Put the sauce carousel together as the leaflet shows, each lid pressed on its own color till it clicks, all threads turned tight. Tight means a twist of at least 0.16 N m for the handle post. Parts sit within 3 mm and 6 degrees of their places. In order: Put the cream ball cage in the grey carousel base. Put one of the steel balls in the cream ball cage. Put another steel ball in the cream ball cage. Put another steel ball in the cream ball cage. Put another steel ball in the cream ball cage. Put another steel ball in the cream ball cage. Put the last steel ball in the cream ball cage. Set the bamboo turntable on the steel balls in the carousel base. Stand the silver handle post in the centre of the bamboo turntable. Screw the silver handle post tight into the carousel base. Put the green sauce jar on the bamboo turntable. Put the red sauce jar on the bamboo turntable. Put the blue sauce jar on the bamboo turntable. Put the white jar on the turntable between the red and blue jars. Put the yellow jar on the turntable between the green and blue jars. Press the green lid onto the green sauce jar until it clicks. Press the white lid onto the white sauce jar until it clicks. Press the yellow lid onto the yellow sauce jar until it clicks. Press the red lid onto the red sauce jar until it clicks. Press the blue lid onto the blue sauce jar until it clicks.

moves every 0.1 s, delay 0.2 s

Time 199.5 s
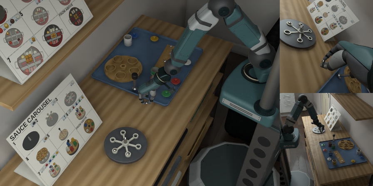C547 R502846548500600500400500491003t515533625i516559626m507544565e571715558

R490511444499489500500
R490512444499490500500
R490513445499490500500
R491515447500490500500
R492517454500492500500
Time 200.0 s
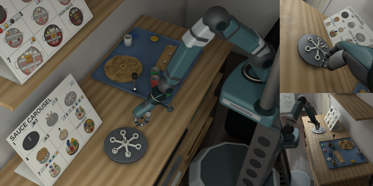C547 R496851519500600500404500471003t515533625i516559626m507544565e566723544

R494518465499494501500
R497517481499497501500
R500514493t502507498i501493498m500500499
R501508499i501494498
Rt501506498i500495498m500500501
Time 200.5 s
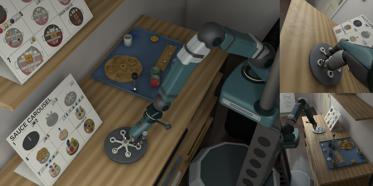C547 R493860504500600500408500462004t515533625i516559626m507544565e561733536

Rm500500502
R500499500
Rm500500502
Rt501504499i501495499
R500500500t500502500i500498500m499500500
R499500500t500499500i500501500m500500499
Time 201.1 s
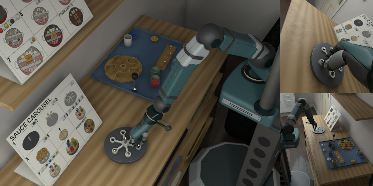C547 R493861504500600500407500462004t515534625i516560626m507544567e561733535

Rt500497500i500503500
Rt500495500i500505500
R501494503t500487499i500514499m500500502
R503487508500501500500i500512500m500501503
R507484522500504500500t500492500m500501504
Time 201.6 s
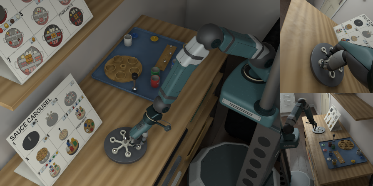C547 R493861504500600500407500462010t515529625i516564626m507544567e561732536

R510485537500506500500i500502500m500499505
R513488548500508500500
R515490553500510499500m499499503
R516492555500511499500
R515494556500511500500m500500501
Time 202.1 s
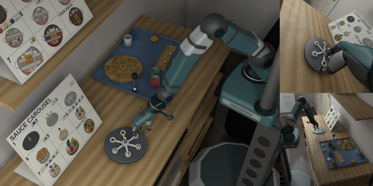C547 R498854521499600500404499472025t515519625i516574625m507543573e566723546

R515495556501511500500
R515495557501512500500
R515496557500512500500
R515497557500513499500
R515497557500513499500
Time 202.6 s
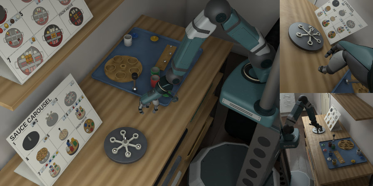C547 R506850549499600500400499493025t515519625i516574625m506543574e570717559

R516497558501514500500
R516497559501514500500
R516498559501514500500
R516498558501514500500
R516499558500515500500
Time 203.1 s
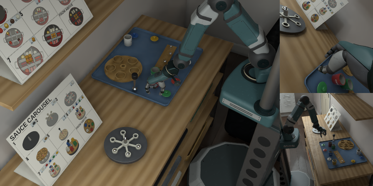C547 R515849578500600500402500518025t515519625i516574625m506543574e574714573

R516499558500515500500
R516499559501514499500
R516499559501514499500
R517500558501514500500
R517501558501514500500
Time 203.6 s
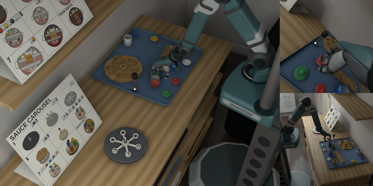C547 R523848608500600500410500543025t515519625i516574625m506543574e579713586

R517501559500514500500
R517501559500513500500
R517502558501512500500
R517503558501512500500
R518505557500511500500
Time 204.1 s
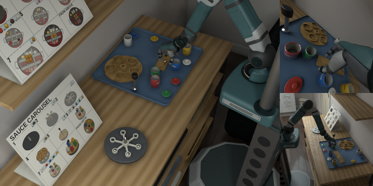C547 R531849637500600500424500564025t515519625i516574625m506543574e584716600

R517506554500510500500
R515507549501509500500
R511510536501506500500
R507514520501503500500
R504511508
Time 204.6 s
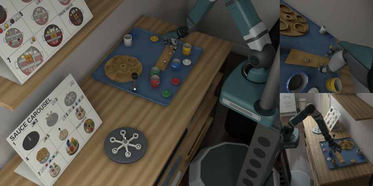C547 R539852664500600500437500578025t515519625i516574625m506543574e587723612

R502504503
R501500501500500500500
hold
R500501500t500505500i500497500
R498508499t500506500i500495500
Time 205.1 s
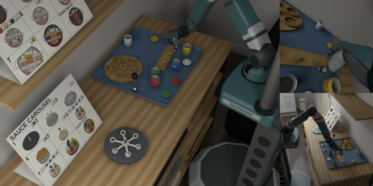C547 R540855667500600500438500579025t515519625i516574625m506543574e586725614

R497516498t500506500
R497521498500499500500t500505500i500495500
R498520499t500505500i500495500
R500516499t500505500i500495500
R500510500t500505500i500495500
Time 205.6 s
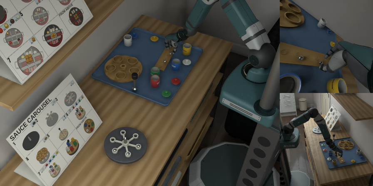C547 R539863667500600500438500578013t516527625i516568626m506543574e583731617

R500505500t500505500i500495500
Rt500505500i500495500
Rt499505500i500495500
Rt500502499i500498499
Rt500505498i500495498m500500499
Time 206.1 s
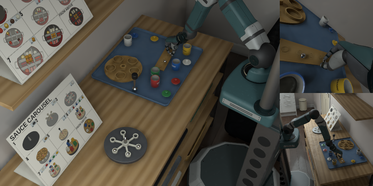C547 R539866667500600500438500578004t515533625i516562626m506543574e582733618

Rt501507497i501493497m500500497
Ri501493498
R500500500m500500497
Rm500500497
Rm500500497
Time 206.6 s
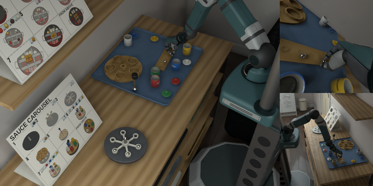C547 R539866667500600500438500578003t515534624i516561625m507544571e582733618

hold
R500493499m500500497
R499485497
R496477486500497500500
R491473473500495500500m500501498
R487475461500492500500
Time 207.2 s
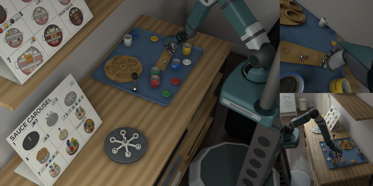C547 R538862666500600500437500578003t515534624i515561625m507544567e584728615

R484480454500491500500
R482485450499490500500
R482489448499489500500
R482491447500488500500
R481493446500487500500
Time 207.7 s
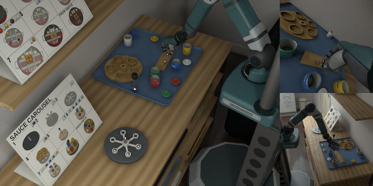C547 R531851643500600500426500567004t515534624i515561625m507545565e583718600

R481494446499487500500
R481495446499487500500
R481496446499487500500
R481498445499487500500
R481498445499487500500
